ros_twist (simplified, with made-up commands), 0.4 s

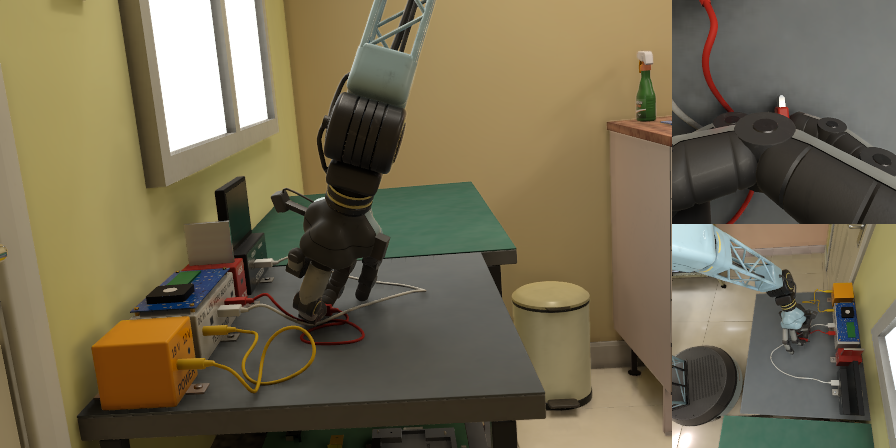R 820 -159 820, 17 -46 -87, -68 -70 23, 3, tips 0 -14 164, 30 -54 61, 0 12 173, -30 72 178. Camera 1006 782 1126, -22 -96 -20, -97 24 -10

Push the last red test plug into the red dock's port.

twist: {linear: {x: 0.004, y: -0.037, z: 0.069}, angular: {x: 0.00, y: 0.00, z: 0.00}}
gripper: {position: 0.000}
thumb: {thumb_x: 0.000, thumb_y: 0.033, thumb_z: -0.015}
index: {index_x: 0.000, index_y: 0.000, index_z: 0.000}
middle: {middle_x: 0.000, middle_y: 0.000, middle_z: 0.000}
ring: {ring_x: 0.000, ring_y: 0.000, ring_z: 0.000}
